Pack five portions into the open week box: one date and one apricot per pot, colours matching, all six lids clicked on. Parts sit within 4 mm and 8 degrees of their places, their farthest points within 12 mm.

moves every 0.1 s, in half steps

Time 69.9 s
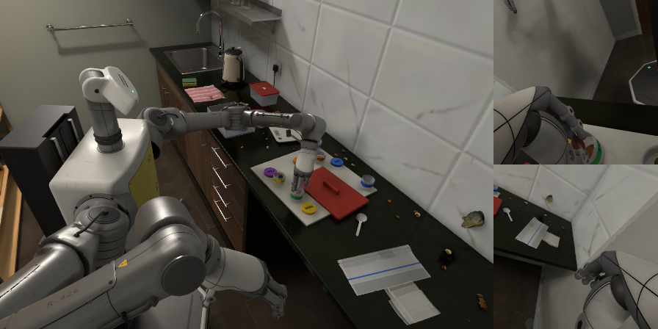C538 R503634324500600500600500501104t509490633i525612635m506613635r489613631e409600273 L555695471500600500525500597017t515468634i526441635m507429635r489455564e493662539

Lt500500499i501500500m500500501
Lt500501500m500499500
Li500499500
Lt500501500i500498499m500499499
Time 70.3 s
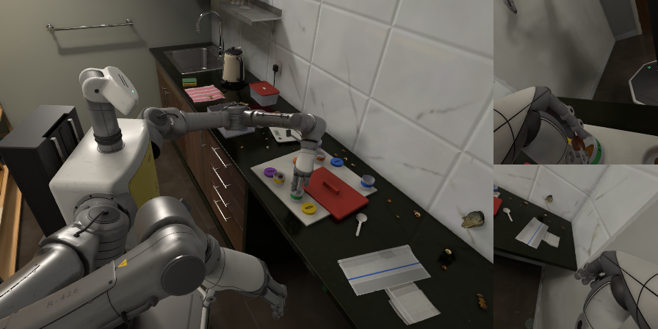C538 R503634324500600500600500501104t509490633i525612635m506613635r489613631e409600273 L555695471500600500525500597020t515470634i526441635m507427635r489455564e493662539

Lt500501500i500498500m500499500
Lt500503500i500496500m500497500
Lr500500501
Lt500501500i500494500m500499500r500501504
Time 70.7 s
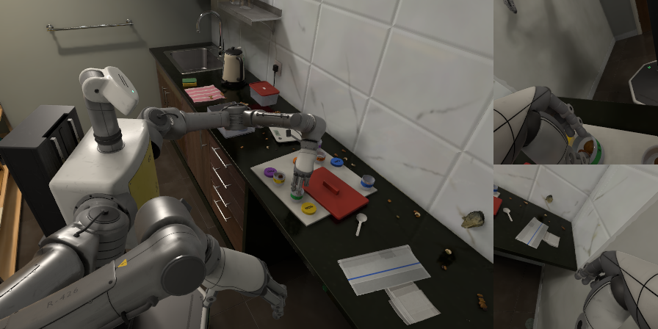C538 R503634324500600500600500501104t509490633i525612635m506613635r489613631e409600273 L555695471500600500525500597026t515473634i526437635m507424635r489455564e493662539

Lt500498500i500491500m500501500r500501505
L501490496500496500500t500501500i499490500m500499500r500501505
L508474488500490500500t499505500i499489500m500495500r500501504
L516468476498482499500t499508500i500489500m500491500
